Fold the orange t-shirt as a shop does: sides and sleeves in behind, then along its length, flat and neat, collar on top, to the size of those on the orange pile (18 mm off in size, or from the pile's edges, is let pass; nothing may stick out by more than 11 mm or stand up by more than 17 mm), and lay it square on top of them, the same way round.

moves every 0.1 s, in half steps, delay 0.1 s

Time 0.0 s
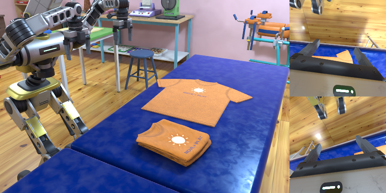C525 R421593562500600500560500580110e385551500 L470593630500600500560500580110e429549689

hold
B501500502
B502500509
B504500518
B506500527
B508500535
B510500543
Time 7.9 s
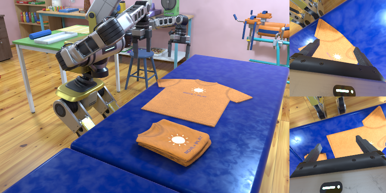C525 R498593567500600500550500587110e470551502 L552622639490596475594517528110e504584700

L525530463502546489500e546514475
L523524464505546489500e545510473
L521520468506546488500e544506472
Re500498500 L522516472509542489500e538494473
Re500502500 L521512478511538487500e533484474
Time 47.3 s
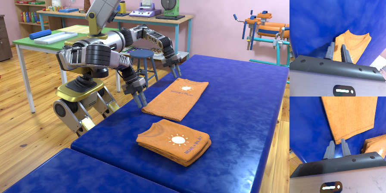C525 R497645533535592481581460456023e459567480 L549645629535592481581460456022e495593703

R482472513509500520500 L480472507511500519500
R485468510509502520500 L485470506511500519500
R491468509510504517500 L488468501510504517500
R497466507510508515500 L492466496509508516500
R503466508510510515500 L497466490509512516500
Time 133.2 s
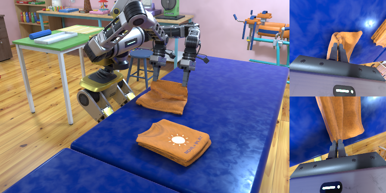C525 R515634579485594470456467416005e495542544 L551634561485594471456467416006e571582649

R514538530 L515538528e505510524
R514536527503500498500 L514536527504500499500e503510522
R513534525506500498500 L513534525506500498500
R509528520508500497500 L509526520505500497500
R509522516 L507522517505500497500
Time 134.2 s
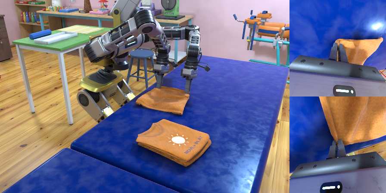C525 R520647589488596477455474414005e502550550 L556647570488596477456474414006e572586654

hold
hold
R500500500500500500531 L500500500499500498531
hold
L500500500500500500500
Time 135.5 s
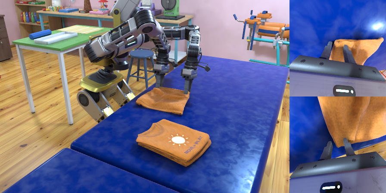C525 R520647589488596477455474414036e502550550 L556647570488597477455474414037e572585654

R502486506 L505484507
R503482508502500499500 L503482508
R505478507 L503478508
R503474505 L501474504
R502472503502500499500 L501472502502500499500
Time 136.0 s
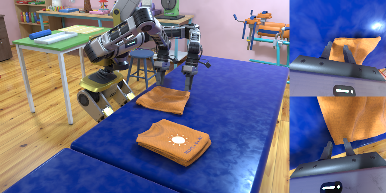C525 R521641591488597477455475414036e500548550 L557641572488597477455474414037e572583656

R500470500 L501470502
R498470497503500500500 L499468496504500499500
R494468487503500500500 L495468489504500499500e496476481
R489464474504500499500 L488464472503500498500e493472466
R482464461505500497500 L482464461505500497500e489472449
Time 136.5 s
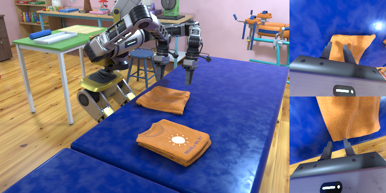C525 R519633588489597480455477414036e495543544 L556633569490597480455477413037e571578652

R476468453507500495500 L476468453506500498500
R476474449505500497500 L476474449506500498500
R477484450506500498500 L476484449505500497500
R478492452506500498500 L478492452505500497500
R478498455506500498500 L478498455505500497500
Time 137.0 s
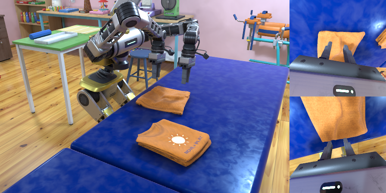C525 R513627575493599486454484412036e482540529 L550627557492599485455483412037e566574636

R478502455503500498500 L478502455505500497500
R479502453503500498500e454502459 L478504455505500497500e471494442
R479504453506500498500e450504457 L478504455506500498500e467494443
R478506452506500498500 L478506452505500497500
R476510453506500498500 L478510452505500497500
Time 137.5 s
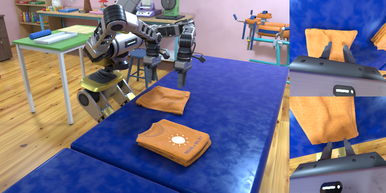C525 R507628563495599491454490412036e470542517 L543628544495599491454489412037e557573621

R478512455505500497500 L479512456505500497500
R481512459503500498500 L481512459505500497500
R483512466503500498500 L485512464503500498500
R486512473 L488512472502500499500
R491510480502500499500 L491510480502500499500
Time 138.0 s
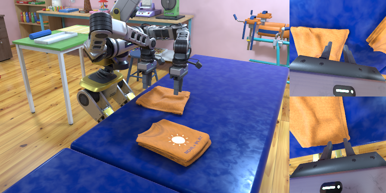C525 R502631553498600495454494411036e458547508 L539631534497600495454494411037e548576609

R495506486 L494508487
hold
hold
R500500500
hold
R497502500500500500496 L499502498502500499496
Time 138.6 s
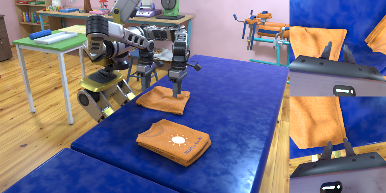C525 R501632551498600495454495411036e456548507 L538632533497600495454494411037e546577607

R494506499 L500506497
R489514498502500499500 L498512494
R484520499 L500520493502498499500
R480524497504498499500 L499524491
R480526497e488530479 L499528491502498499500
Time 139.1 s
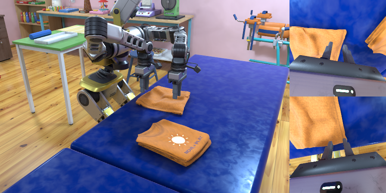C525 R499635551498600496454496411032e454551505 L538635531498600497455496411033e544579605

R482528496503498498500e487542475 L499528491503498498500
R483528497e487546475 L500528493
R486528498503498498500e489542481 L498528494504500499500
R490526500e495530486 L500528497504498499500
R494524499 L499524498
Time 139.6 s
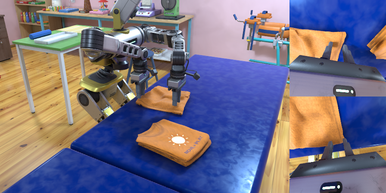C525 R494643550500600499456499410032e452561499 L537642529499600500456499410033e539583601

R498524501502500499500 L500524500
R498526501e505524494 L499524498
R497524500e505530494 L499524498
R499522498e503524493 L499522498
R500520500e509516499 L500520500
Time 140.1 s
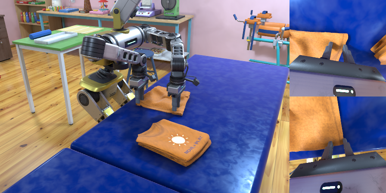C525 R494649550500600500456500410032e453567497 L537649529500600500456500410033e539587601

R500516500e506510498 L498518501500500500497
R500514500 L500514500500500500509
R499514498 L499514498
R499512498500500503500
hold
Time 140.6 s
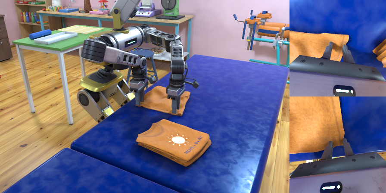C525 R494651550501600501456501410032e453568497 L537651529500600501456501410032e538588600

hold
hold
hold
R499512498498500504497 L500512500498500501497
L500512500498500501496
hold
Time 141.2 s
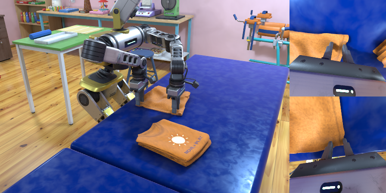C525 R494651551501600501456501410029e453568497 L537651529500600501456501410028e538588601

R498512497498500501497 L499512498498500501497
hold
R498512494498502504497 L500512497498500501497
R498512494498502504500
R497512495497500502497 L499512498498500501497
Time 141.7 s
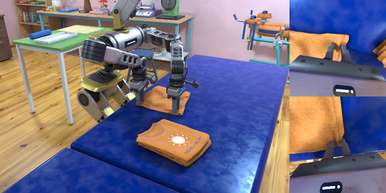C525 R494651551501600501456501410024e453568497 L537651529500600500456501410022e539588601

hold
R498510497498500504497 L500512497498500501497
hold
R498510497500500503497 L498514497498500501497
hold
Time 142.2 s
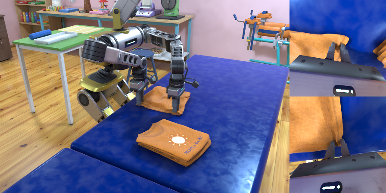C525 R494651550501600501456501410017e453568497 L537651529500600500456500410015e539588601

R498510497498500501497 L499512498500500500497
hold
R499510498500500503497 L499514498498500501497
hold
R499508498500500503497 L499512498500500503497
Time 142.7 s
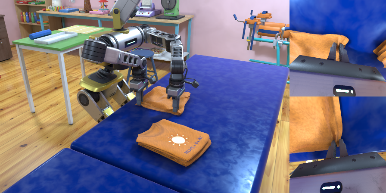C525 R494651550501600500456501410012e453568497 L537651530501600500456500410011e539588601

hold
L498512497498500501497
hold
hold
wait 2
L500512500500500500508
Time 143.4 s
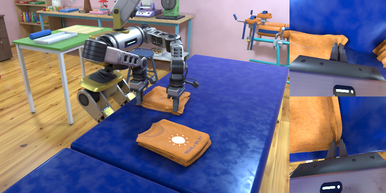C525 R494651550500600500456500410010e454568497 L537651529500600500457500410004e539588601

hold
hold
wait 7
R499504498500500500497 L499508498500500500506
R499498498 L500502500
R500488500 L500492500
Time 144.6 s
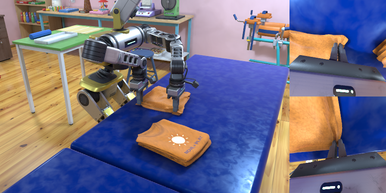C525 R494651550501600500456500410006e453568497 L537650529501600500457500410004e539588601

R501478502501500502497 L501480502e502480503
R502472503 L502472503
R503470505 L505470504
R505470507 L505470507
R505470507 L506468508
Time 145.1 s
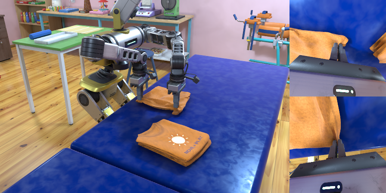C525 R494644551500600501456500410004e452564498 L538644530500600500457500410004e540583602

R507470510498500501506 L507468510
R509468513 L508468511
R512468516500500500500 L510470517
R510470515 L510470517
R509478513e511478512 L509476513
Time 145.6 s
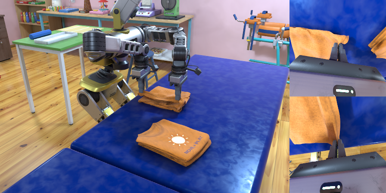C525 R497635555500600500456500410005e454560500 L540635534501600500457500410004e545578606

R506484513 L507484510
L505492507
R501498502
hold
hold
hold
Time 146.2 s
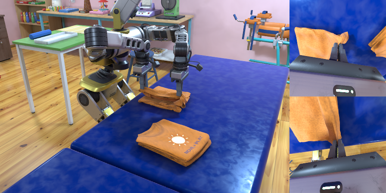C525 R498633556500600500456500410005e455557502 L541633535500600500457500410004e546577607

hold
hold
L499502498
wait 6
R502492503 L503492505
R506484508 L507484510
R512474516 L512472516
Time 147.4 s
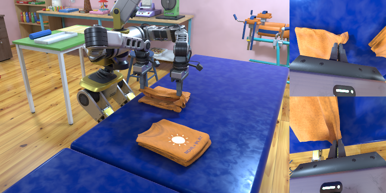C525 R498631557500600500456500410005e456556502 L542631536501600500457500410004e547576608

R513466522 L513466522
R517460527 L517460527e520472528
R520458532 L520458532e522470534
R524460537 L524458537e524474537
R523464540 L523464540e525480539
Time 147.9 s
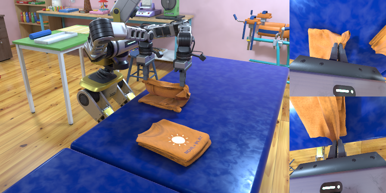C525 R503621564500600500456500410005e462550508 L546621543501600500457500410004e552569615

R524470541 L526470540e525484539
R527476542 L526476540e523486540
R530480545 L530480545e524486544
R529482548 L530482550
R531484551 L533484553
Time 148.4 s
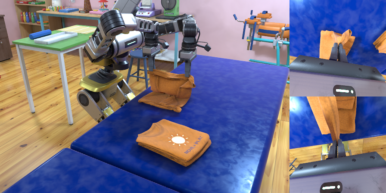C525 R510615576499600500456500410005e473544517 L554615555500600500457500410004e559565627

R534486555 L533486553
R534488555 L533488553
R531492551 L531490551
R529498548 L530496550e517498549
R528502546 L528502546e515498548
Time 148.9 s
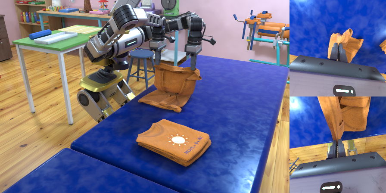C525 R519612590499600500456500410005e484542529 L562612569501600500457500410004e565565641

R528506544 L527506545e513502542
R527510542 L527512542e512506541
R526516540 L526518540
R523522540 L523520540
R522522534 L520522535
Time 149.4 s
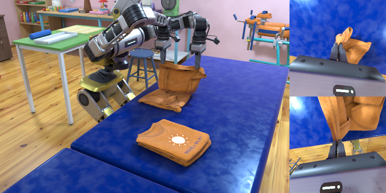C525 R526615601499600500456500410005e493543540 L569615580500600500457500410004e568567652

R518520529 L518520529
R512518521 L514518520
R508514514 L509514513
R505506507 L505506507
hold
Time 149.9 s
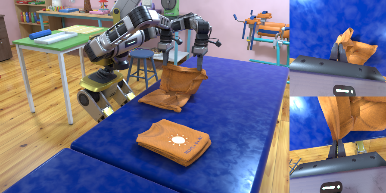C525 R529619606500600500456500410005e497545545 L573619585500600500457500410004e570569657

hold
L500500500
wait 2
R502504503 L502504503
R504510509 L504510509
R509520516 L509520516
R512528521 L511528522
